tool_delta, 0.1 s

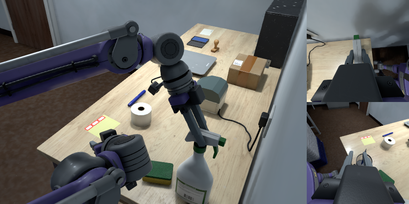R -135 500 496, -42 56 72, 86 0 51, 30. L 132 439 456, 44 86 -24, -49 0 -87, 24. Camera 692, 1 59 81, 100 -2 0

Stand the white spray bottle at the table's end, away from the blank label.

R500499500 L499501500500500500493
